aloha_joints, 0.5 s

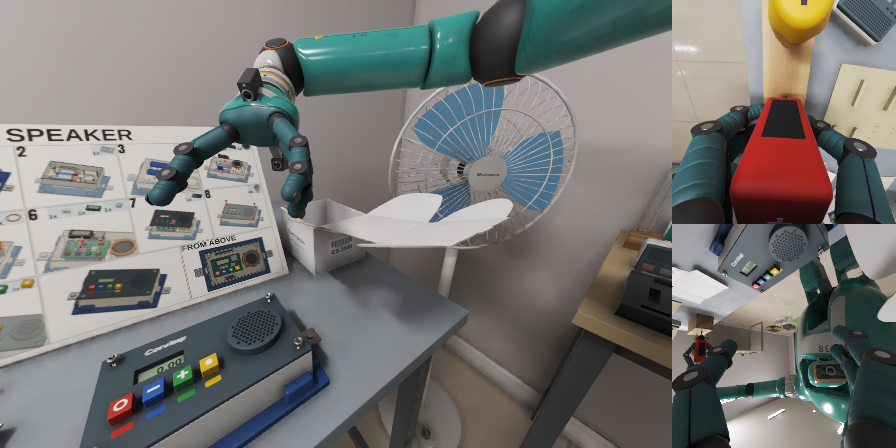R joints 76 66 -66 92 -36 85 -2, 380 -143 204, -51 64 -58, -78 -62 0, 106, tips 0 -62 147, 12 61 148, -12 61 147. L joints 79 90 -75 94 -80 80 9, 449 450 146, 1 -1 -100, 98 -21 1, 35, tips 0 26 145, 12 -26 146, -12 -27 146. Torso joints 481. Base. Head -46 22. Camera 173 -67 254, 64 -67 -37, -72 -69 0
[1.378, 1.571, -1.306, 1.633, -1.393, 1.398, 0.158, 0.28, 0.000, 0.026, 0.145, 0.012, -0.026, 0.146, -0.012, -0.027, 0.146, 1.330, 1.161, -1.149, 1.603, -0.631, 1.486, -0.029, 0.84, 0.000, -0.062, 0.147, 0.012, 0.061, 0.148, -0.012, 0.061, 0.147, 0.481, 0.000, 0.000, 0.000, -0.804, 0.383]

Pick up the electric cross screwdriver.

[1.393, 1.578, -1.296, 1.633, -1.386, 1.422, 0.157, 0.16, 0.000, -0.010, 0.126, 0.012, 0.006, 0.133, -0.012, 0.005, 0.135, 1.325, 1.160, -1.151, 1.624, -0.636, 1.467, -0.022, 0.88, 0.000, -0.065, 0.146, 0.012, 0.064, 0.147, -0.012, 0.064, 0.147, 0.481, 0.000, 0.000, 0.000, -0.803, 0.383]
